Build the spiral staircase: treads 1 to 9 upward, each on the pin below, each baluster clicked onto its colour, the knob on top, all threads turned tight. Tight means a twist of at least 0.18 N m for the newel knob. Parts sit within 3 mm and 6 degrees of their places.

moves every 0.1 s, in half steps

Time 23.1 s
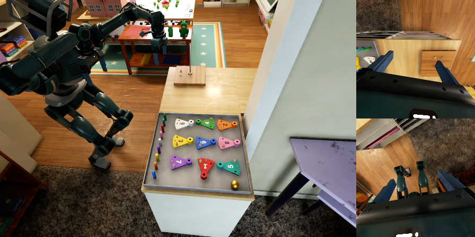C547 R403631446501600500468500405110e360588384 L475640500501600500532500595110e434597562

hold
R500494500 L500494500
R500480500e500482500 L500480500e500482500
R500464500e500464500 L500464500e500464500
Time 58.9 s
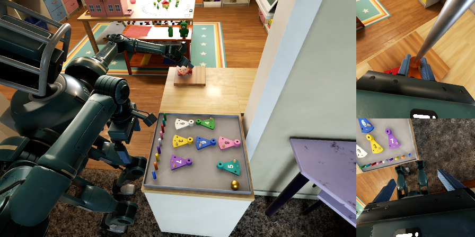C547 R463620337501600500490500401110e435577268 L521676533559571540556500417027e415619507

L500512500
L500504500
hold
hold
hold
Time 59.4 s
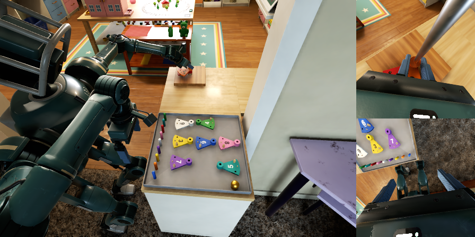C547 R463620337501600500490500401110e435577268 L521677533559571539556500417027e416619507

L500500500500500500513
hold
hold
hold
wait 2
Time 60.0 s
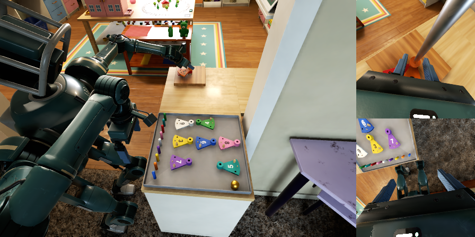C547 R463620337501600500490500401110e435577268 L521677533559571539556500417040e416619507

L493486498
L486470491500500500506
L471458481
L460454470500502500506
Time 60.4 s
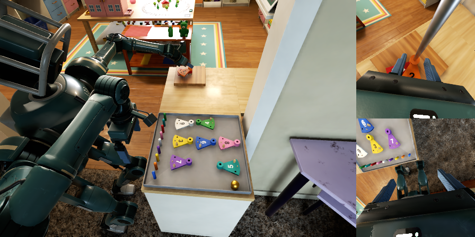C547 R463620337501600500490500401110e435577268 L518671531558571539556500417046e412617508

L457458455500506500500
L465470439500512500500
L478488417498522501500
L488502400498530501503
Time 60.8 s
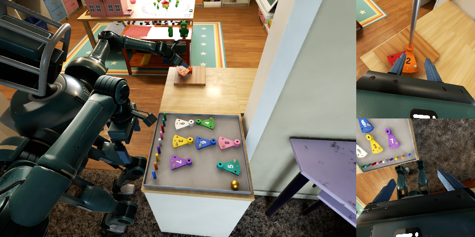C547 R463620337501600500490500401110e435577268 L510665518562571534548500412049e402614508

L494512388500536500500
L496514384500538500500
L496516381498538501500
L496516381497538500500
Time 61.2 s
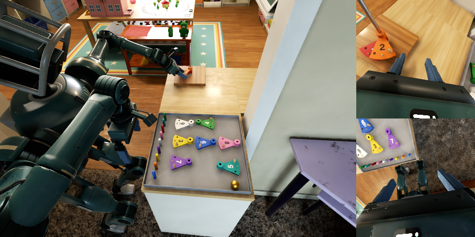C547 R463620337501600500490500401110e435577268 L509667493569571516523500403052e402613508

L498516380499540498500
L496516381500540500504
L496514381498538501500
L496514384498538501505
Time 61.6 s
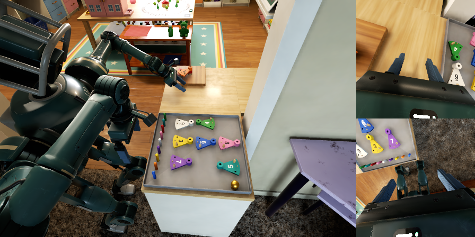C547 R463620337501600500490500401110e435577268 L509671468571571496494500400056e407615508

L495514382500538500500
L495514382500538500500
L496514381500540500500
L495514382500540500500
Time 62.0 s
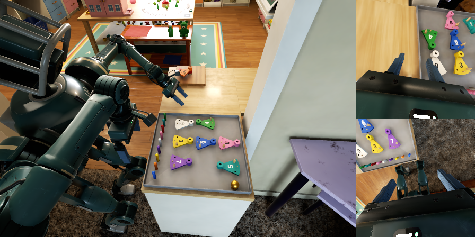C547 R463620337501600500490500401110e435577268 L508674442566571476466500406057e418620506

L495514382497538500500e569520482
L495514382497538500504e573522474
L495512386500538500500e573522471
L493516390500536500500
